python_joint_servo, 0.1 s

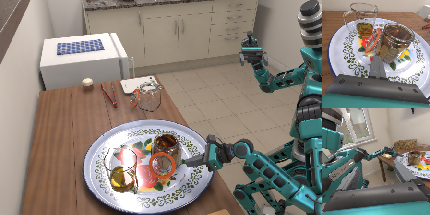R joints 44 23 -10 116 -56 85 -26, 321 -61 303, -35 93 -7, 94 35 -5, 94. L joints -33 50 40 132 -143 59 30, 409 467 90, 83 22 -51, 25 -97 -1, 0. Torso joints 53. Camera 153 1156 821, 40 -73 -55, -88 -47 -1
right.servo_j([0.762, 0.399, -0.169, 2.026, -0.976, 1.482, -0.459])
right.gripper.move(0.094)
left.servo_j([-0.577, 0.880, 0.705, 2.310, -2.495, 1.024, 0.529])
left.gripper.move(0.000)
torso.move(0.053)

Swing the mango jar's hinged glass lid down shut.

left.servo_j([-0.576, 0.881, 0.703, 2.310, -2.495, 1.027, 0.533])
